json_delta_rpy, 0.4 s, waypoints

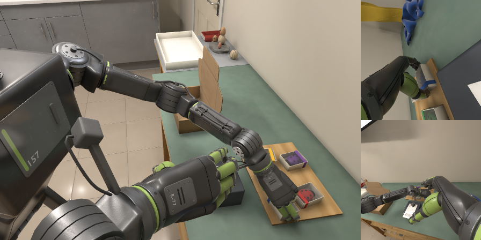R 439 -44 1198, -12 78 -62, 93 31 21, 96, tips 15 -12 123, 21 106 124, 4 106 125, -13 107 122, -28 104 102. L 683 137 873, 46 28 -84, -51 86 0, 69, tips 14 -5 124, 23 -89 125, 6 -89 125, -9 -40 58, -21 -40 53. Base. Camera 484 -311 1516, -18 75 -64, 97 23 0

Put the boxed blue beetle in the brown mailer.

{"right": {"position": {"x": 0.6, "y": 0.0, "z": -0.2}}, "left": {"position": {"x": -1.0, "y": 1.2, "z": 11.8}, "rotation": {"roll": 0.0, "pitch": 0.2, "yaw": 0.0}, "grip": 0.57, "thumb": {"thumb_x": 2.1, "thumb_y": -17.5, "thumb_z": -0.3}, "index": {"index_x": 0.2, "index_y": 9.7, "index_z": 0.3}, "middle": {"middle_x": 0.0, "middle_y": 8.6, "middle_z": -0.8}, "ring": {"ring_x": 0.0, "ring_y": -0.8, "ring_z": -0.8}, "little": {"little_x": 0.1, "little_y": -0.8, "little_z": -0.9}}, "base": {"forward": -0.3, "left": -0.2, "turn_left": 0.0}}
